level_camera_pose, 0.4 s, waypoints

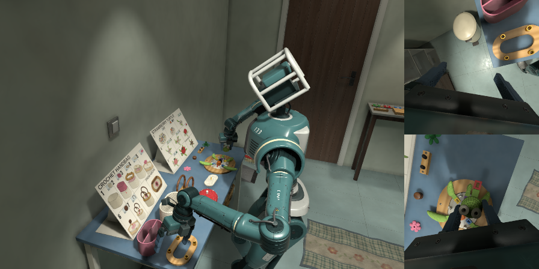R 170 894 1607, -5 95 31, 99 1 15, 47. L -97 814 742, -29 95 -10, 76 30 58, 110. Base. Camera 1003, 1 45 90, 100 -2 0
R542724652495595531599501515047 L476703435471595490576530558110 B500500500

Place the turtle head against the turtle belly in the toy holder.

R524728622495595531599501513037 L476704435
